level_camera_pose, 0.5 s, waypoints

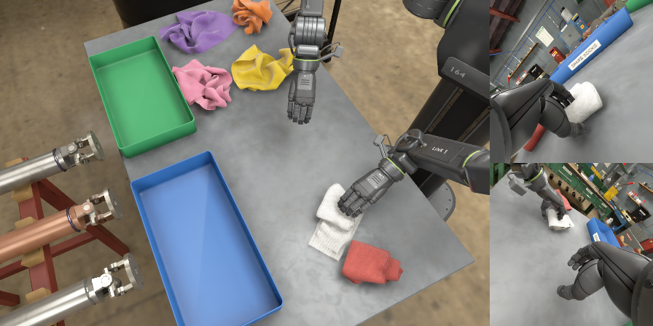R 133 756 564, 0 100 0, -12 0 -99, 40, tips 13 13 104, 17 66 105, 4 66 106, -10 66 102, -23 68 92. L 236 835 339, -30 93 -21, 76 37 53, 42, tips 13 -12 104, 17 -67 105, 3 -67 105, -11 -67 102, -23 -68 91. Base. Camera 1679, -3 88 48, 100 3 0
R533689391500600500488500401040t500500500i500500500m500500500r500500500l500500500 L559709335470593479576537553042t500500500i500500500m500500500r500500500l500500500 B500500500

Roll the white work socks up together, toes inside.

L559709335470593479576537553031t500494500i500505500m500505500r500505500l500506500
